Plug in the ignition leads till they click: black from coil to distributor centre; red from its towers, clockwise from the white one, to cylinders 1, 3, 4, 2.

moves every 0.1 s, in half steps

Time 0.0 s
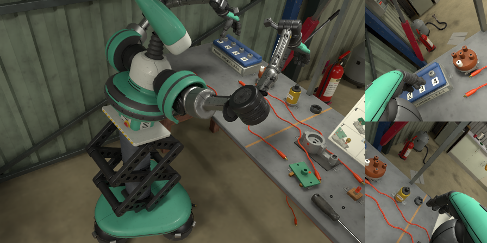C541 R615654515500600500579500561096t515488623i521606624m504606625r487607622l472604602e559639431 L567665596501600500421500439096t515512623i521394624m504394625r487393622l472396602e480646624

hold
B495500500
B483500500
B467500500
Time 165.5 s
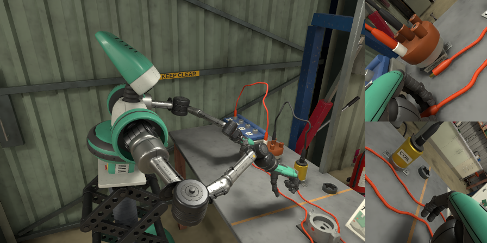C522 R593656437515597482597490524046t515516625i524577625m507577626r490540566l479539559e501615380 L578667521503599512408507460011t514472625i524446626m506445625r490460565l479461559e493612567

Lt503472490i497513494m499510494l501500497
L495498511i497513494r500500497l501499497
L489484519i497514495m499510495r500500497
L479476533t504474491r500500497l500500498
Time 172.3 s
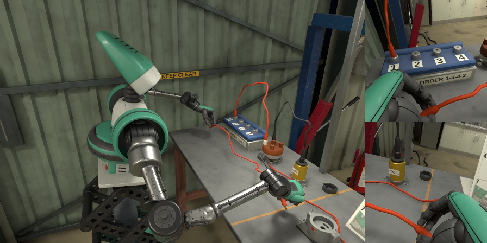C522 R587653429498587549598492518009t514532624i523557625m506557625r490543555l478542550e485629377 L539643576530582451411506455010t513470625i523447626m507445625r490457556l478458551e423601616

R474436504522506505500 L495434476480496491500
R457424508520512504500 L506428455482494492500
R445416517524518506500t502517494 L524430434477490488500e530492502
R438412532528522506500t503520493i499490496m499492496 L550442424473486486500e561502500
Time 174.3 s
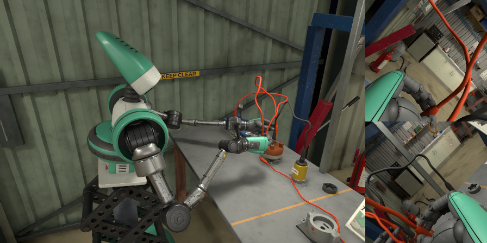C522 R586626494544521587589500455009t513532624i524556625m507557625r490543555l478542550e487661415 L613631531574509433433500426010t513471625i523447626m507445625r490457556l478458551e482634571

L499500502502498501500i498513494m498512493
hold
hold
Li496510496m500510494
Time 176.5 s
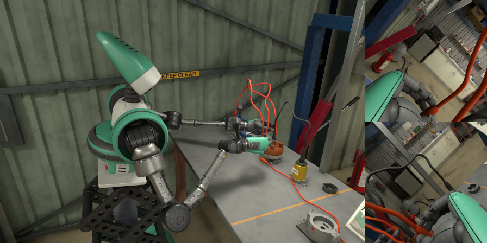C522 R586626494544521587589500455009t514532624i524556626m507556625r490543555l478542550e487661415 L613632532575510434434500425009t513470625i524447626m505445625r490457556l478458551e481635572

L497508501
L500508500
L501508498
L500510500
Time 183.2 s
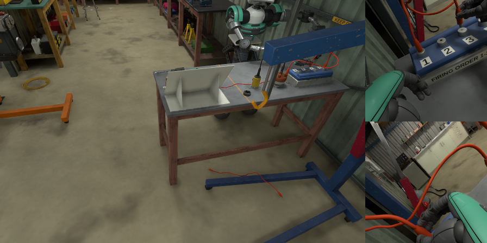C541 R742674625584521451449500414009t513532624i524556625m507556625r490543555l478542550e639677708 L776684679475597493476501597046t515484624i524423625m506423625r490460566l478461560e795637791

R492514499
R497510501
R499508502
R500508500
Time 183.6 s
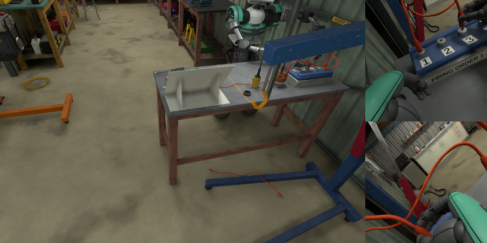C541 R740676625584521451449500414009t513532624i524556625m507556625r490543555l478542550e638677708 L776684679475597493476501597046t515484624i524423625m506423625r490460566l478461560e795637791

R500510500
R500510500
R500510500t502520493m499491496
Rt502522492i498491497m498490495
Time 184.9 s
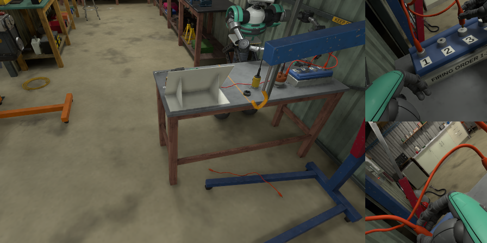C541 R740675624584521451449500414008t513533624i525556625m506557625r490543555l478542550e638677707 L776684679475597493476501597046t515484624i524423625m506423625r490460566l478461560e795637791

R503498497
Ri498493497
R501504498
R500508500
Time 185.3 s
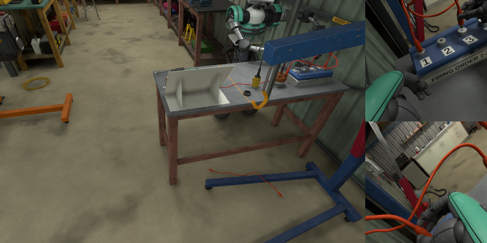C541 R741675624584521451449500414009t513532624i524556625m506556625r490543555l478542550e639677708 L776684679475597493476501597046t515484624i524423625m506423625r490460566l478461560e795637791

R500510500
R499510502
R499510502e497496497
R500508500e496492492
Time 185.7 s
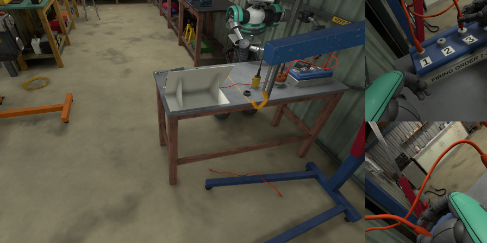C541 R741677624584521450449500414009t513532624i524556625m506556625r490543555l478542550e639677708 L776684679475597493476501597046t515484624i524423625m506423625r490460566l478461560e795637791

Re498494495
hold
R500502500
hold
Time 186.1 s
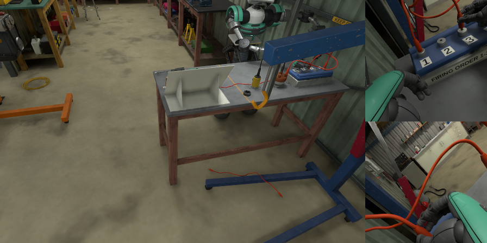C541 R741678624584521451449500414009t513532624i524556625m506556625r490543555l478542550e638676707 L776684679475597493476501597046t515484624i524423625m506423625r490460566l478461560e795637791

Rt502518494m500492496
Rt503521493i498492497m500490495
Rt503526489i497489495m499488493
R500504500t504534484i496485493m499484491
R500508500t505535484i496484493m499484491
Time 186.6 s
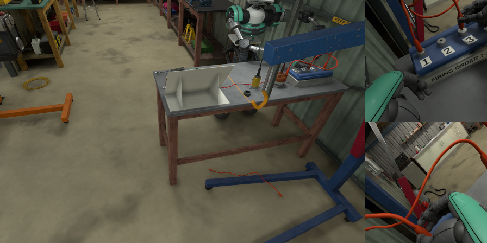C541 R741678624584521450449500414008t513533624i524556625m505556625r490543555l478542550e638676707 L776684679475597493476501597046t515484624i524423625m506423625r490460566l478461560e795637791

R500514500t505535484i496483493m500483491
R500518500t504532486i497484494m499484492
R500522500t505534483i498482492m499482490
R503530499
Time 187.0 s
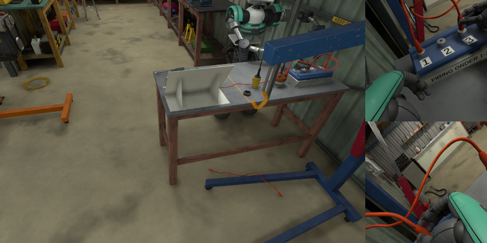C541 R740680624584520450449500414007t514534624i524556626m505556625r490543555l478542550e638677708 L776684680475597493476501597046t515484624i524423625m506423625r490460566l478461560e795637791

R503532497e502500501
R503532497t504536483m497482491e501496498
R504532495t502531487i492486494m497485493r500500501e503498499
Rt500525491i492488496m496487495l501499501
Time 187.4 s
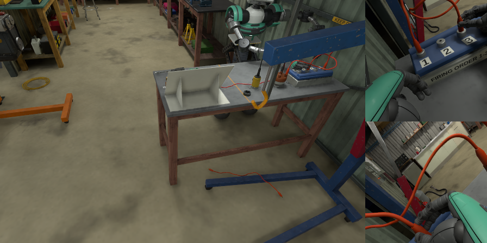C541 R740681625585519450449500414007t518534624i528556625m509556625r490543556l478542550e638676707 L775684680475597493476501597046t515484624i524423625m506423625r490460566l478461560e795637791

Rt499520493i493490496m496489495r500499502l501499502
Rt500517494i496489496m498490495r500499502l501499502
R505528493t500513496i497492497m500492497
R505508493t500505499i499497499m500497499r500501499l500500499
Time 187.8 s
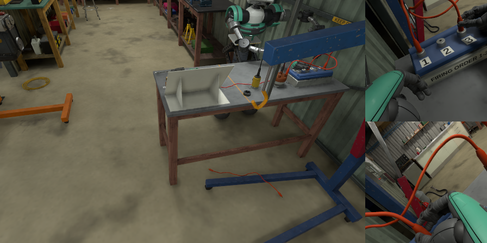C541 R740681625585519450450499414009t517533625i525557626m506557626r490542558l479541553e638677707 L776684680475597493476501597046t515484624i524423625m506423625r490460566l478461560e795637791

R505490493t499500500i500501500m500501500
R505486493t500500499
R501488498t501500499i501503500m500503500 L499500497
R479478512t502499499i500503500m500503500 L486498497499500497500
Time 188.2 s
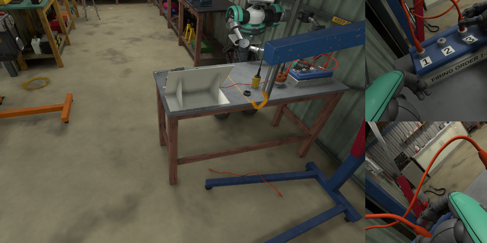C541 R740680624584521451450500414013t515530624i525558626m506558626r490543557l478541551e638676707 L776684679475597493475501597046t515484624i524423625m506423625r490460566l478461560e795637791

R453464526501498504500t502497500i500507500m500506500r500499501l500500501e441508488 L474496495499502496500
R427452534506496513500t500492500i499511500m500510500r500498504e412500478 L465496492500502494500
R411444537510492520500t499488500i499514499m500514499r500499504l501498505e401486474 L461496491500502494500
R401440535510488525500t499488500i499513499m500513499r500499503l500499503e394476476 L456496491501502492500
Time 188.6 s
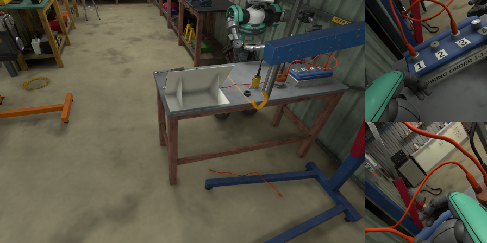C541 R727671630584530454452500412031t516523624i525570626m506569625r490541560l478540553e621676703 L770684678479597493477502597046t515484624i524423625m506423625r490460566l478461560e795637788

R395440533512486527500t499493500i499508500m500508500r500500502e393466480 L455496491499502491500
R389446527512486527500i499503500r500500502l500500502e395458487 L447496488500502489500
R386450522512488527500r500500502e396452494 L443496487500502489500
R382454516509488529500r500500502e397450502 L441494486500502489500
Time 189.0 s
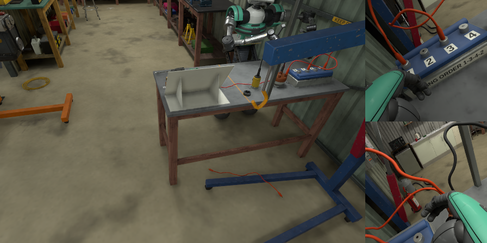C541 R704661637580549464460499409046t515516624i524577625m506577625r490541563l478540557e599668700 L759683675486599493478504598046t515484624i524423625m506423625r490460566l478461560e795636781

R381460514509488529500r500500502l500500502e401448512 L441496488500502489500
R378464508509488529500r500500502 L441496488500502489500
R378468504508486530500 L441496488500504489500
R377474501508486530500r500499501l501500501 L443496487501504490500
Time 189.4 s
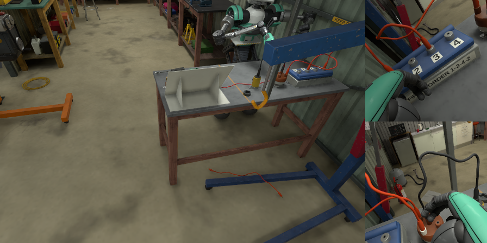C541 R678654639570566474468498405046t515516624i523577625m506577625r490541565l478540558e579658704 L747682673494600493481506598046t515484624i524423625m506423625r490460566l478461560e792635772

R378478498508488530500 L441494486500502489500
R377484493507488530500 L441496486500502489500
R378486491507488530500 L441496488500504489500e475488445
R377490489507490530500e444462544 L441496488500504489500e474486447
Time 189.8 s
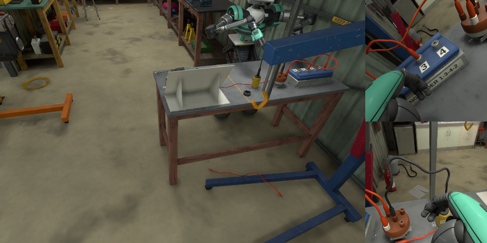C541 R651651639556581484477497403046t515516624i523577625m506577625r490540566l479539559e565650713 L734681670501600493483507598046t515484624i524423625m506423625r490460566l478461560e788634761

R378496485505490529500e453464543 L441496488500502489500e470488445
R379500481505488529500 L441496486500502489500
R382504480505488529500 L441496486500502489500
R381510476503488529500 L443498487500502489500
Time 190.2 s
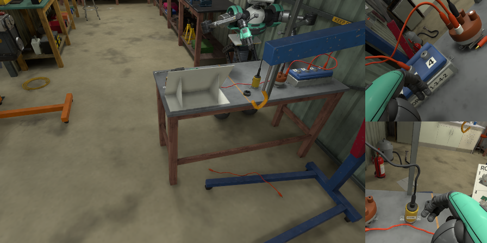C541 R625651636539592491486497401046t515516624i523577625m506577625r490540566l479539559e556644722 L722680667509599493485509599046t515484624i524423625m506423625r490460566l478461560e781631749

R383516472502490530500 L444498489500502489500
R384522468502490530500 L449500489499502491500
R387528465500488530500 L453500490499504491500e461492461
R393536461500488530500 L456502491501502492500e463488466
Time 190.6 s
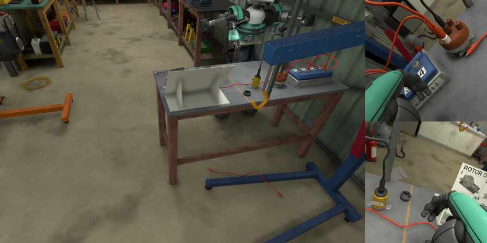C541 R599656630520598496495497400046t515516624i523577625m506577625r490540566l479539559e553642726 L711680664516598492488510599046t515484624i524423625m506423625r490460566l478461560e773630740

R398542458500490530500 L460502492500502494500
R415546458499490527500 L467504493500502494500
R434550460498492523500 L473506493499502496500
R454548467497496514500 L480510495499500497500
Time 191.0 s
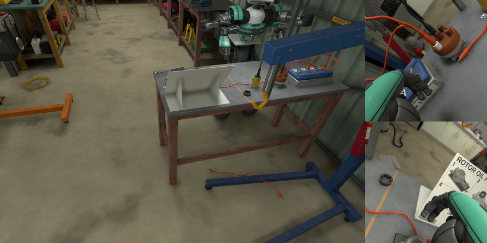C541 R580665621501600497503497400046t515516624i523577625m506577625r490540566l479539559e554644724 L704681663521598492489510599046t515484624i524423625m506423625r490460566l478461560e766629734

R473542476497498508500 L486514497
R488526487 L494510500
R498508495 L497504501
hold
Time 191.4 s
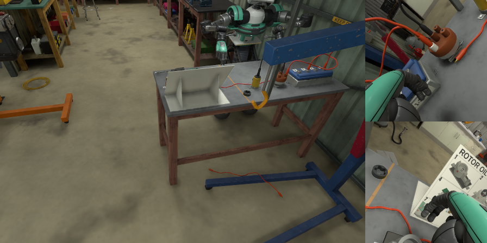C541 R575672618498600496504496400046t515516624i523577625m506577625r490540566l479539559e555645723 L702683662521597492489511599046t515484624i524423625m506423625r490460566l478461560e764630733

hold
hold
hold
B500498500
B500491500
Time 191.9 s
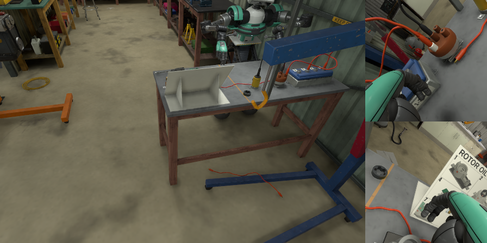C541 R576671618498600496504496400046t515516624i523577625m506577625r490540566l479539559e555645723 L702683662521597492489511599046t515484624i524423625m506423625r490460566l478461560e764630733

B500480500
B501469500
B501460500
B501454501
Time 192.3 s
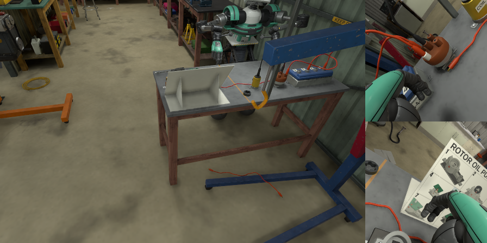C541 R564671615498600496504496400046t515516624i523577625m506577625r490540566l479539559e543645720 L691683659521597491489511599046t515484624i524423625m506423625r490460566l478461560e753630730

B500449501
B500446500
B501445500
B501446501
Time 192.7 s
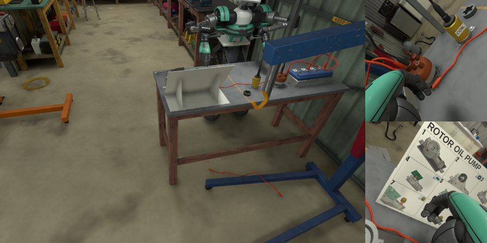C541 R542671609498600496504496400046t515516624i523577625m506577625r490540566l479539559e522645714 L669683654521597492489511599046t515484624i524423625m506423625r490460566l478461560e731630724

B501450501
B501455500
B501463500
B500471500
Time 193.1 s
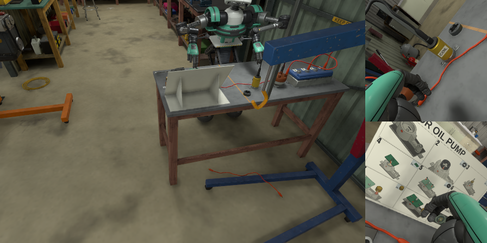C541 R523672603498600496504496400046t515516624i523577625m506577625r490540566l479539559e503645709 L650683648521597492489511599046t515484624i524423625m506423625r490460566l478461560e712630719

B500481500
hold
hold
hold
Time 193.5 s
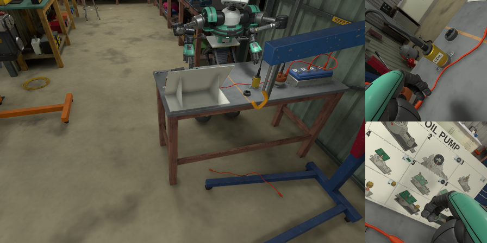C541 R519672602498600496504496400046t515516624i523577625m506577625r490540566l479539559e498645707 L645683647521597492489511599046t515484624i524423625m506423625r490460566l478461560e708630717

hold
hold
hold
hold
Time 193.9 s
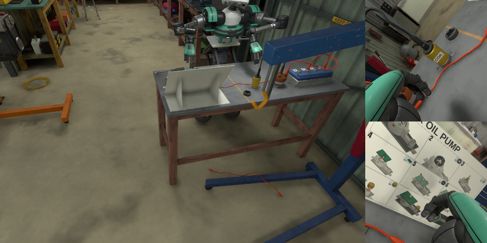C541 R519672602498600496504496400046t515516624i523577625m506577625r490540566l479539559e498645708 L645683647521597492489511599046t515484624i524423625m506423625r490460566l478461560e708630718

hold
hold
hold
hold
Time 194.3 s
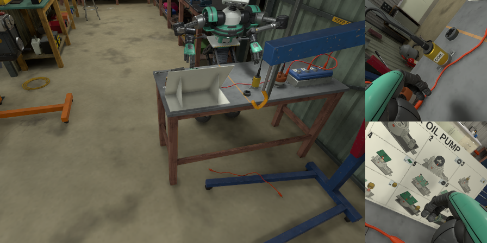C541 R520671602498600496504496400046t515516624i523577625m506577625r490540566l479539559e498645707 L646683647521597492489511599046t515484624i524423625m506423625r490460566l478461560e708630718

R499522502 L507504475
R499546502 L514510448
R500566500 L519516428
R498572499 L519520420
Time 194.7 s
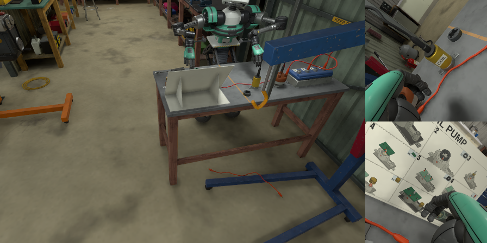C541 R519680602498600496504496400046t515516624i523577625m506577625r490540566l479539559e498647709 L648685638521597492489510599046t515484624i524423625m506423625r490460566l478461560e705632716

R497570501 L518528424e471514481
R497562501 L514534435e472514484
R500552500 L510540459
R500542500 L505542479
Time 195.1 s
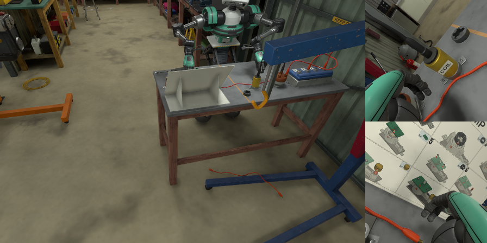C541 R519693602498600496504496400046t515516624i523577625m506577625r490540566l479539559e497649710 L651692624521597492489510599046t515484624i524423625m506423625r490460566l478461560e699636712

R500524500 L503528491498500499500
hold
hold
hold
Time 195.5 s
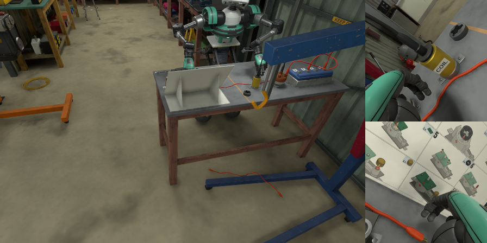C541 R519697602498600496504496400046t515516624i523577625m506577625r490540566l479539559e497650710 L651696623521597492489511599046t515484624i524423625m506423625r490460566l478461560e699638712

hold
R498522493499500502500t500503500i500498500m500497500
R494546487497500503500t500505500i500495500m500495500
R496552488496500505500m500495500
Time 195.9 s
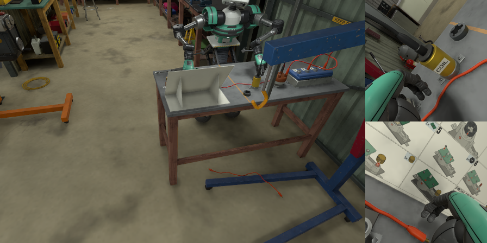C541 R518701601497600495505495400041t515518624i523575625m506574625r490540566l479539559e498651709 L652696623521597492489511599046t515484624i524423625m506423625r490460566l478461560e699638712

R496544492t500504500i500495500m500495500
R499536496499500504500t500504500i500495500m500495500
R501528498i500495500m500495500
R500516500t500504500i500495500m500495500
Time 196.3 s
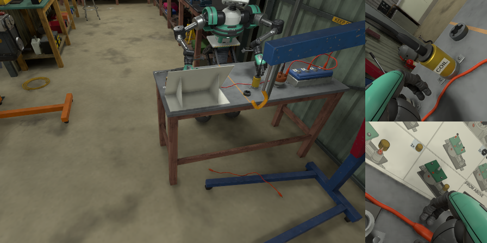C541 R518709599494600494505494400030t515523624i523568625m506568625r490540566l479539559e500654708 L651696623521597492489511599046t515484624i524423625m506423625r490460566l478461560e699638712

Rt500504500i500495500m500495500
Ri500495500m500495500
Rt500504500i500495500m500495500
Rt500505500i500495500m500495500
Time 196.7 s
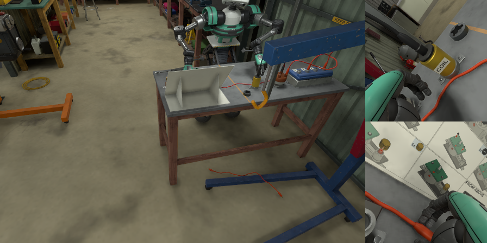C541 R518709599494600494505494400023t515524625i523562625m506562626r490540566l479539559e500654708 L652696623521597491489511599046t515484624i524423625m506423625r490460566l478461560e699638712

Rt500506500i500495500m500495500
Rt500507500i500495500m500494500
Rt500507500i500495500m500494500
Rt500507500i500495500m500494500
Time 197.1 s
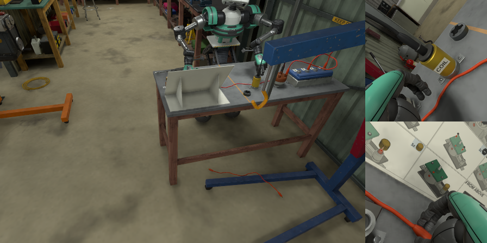C541 R518709599494600494505494400014t515528625i524557626m506556626r490540566l479539559e500654708 L652696623521597491489511599046t515484624i524423625m506423625r490460566l478461560e699638712

Rt500508498i499497499m500497498
Rt501517495i498494497m499493496r500501498l500500498
Rt502526490i498490495m499490493r500500497
Rt503527490i498489495m499489494l501500497
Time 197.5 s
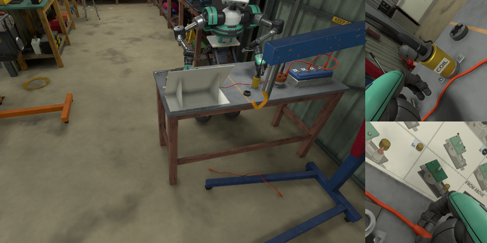C541 R518709599494600494505494400011t515530625i523556625m506555626r490540564l479540558e500654708 L652696623521597491489511599046t515484624i524423625m506423625r490460566l478461560e699638712

Rt503527490i498487495m499487493r500500497
R500504500r500500497l501500498
R498488499r500500497l500500498
R498468499r500500497l500500498
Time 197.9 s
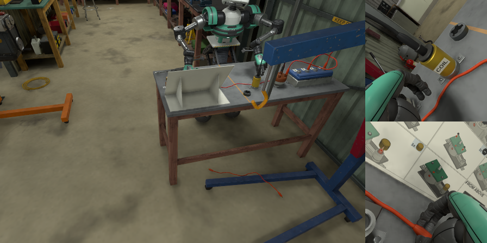C541 R518709599494600494505494400010t515530625i524555625m506555625r491540561l479540555e500654708 L651696623521597492489511599046t515484624i524423625m506423625r490460566l478461560e699638712

R496442501
R492424504499502502500r499501497l500501498
R478408507
R463400510
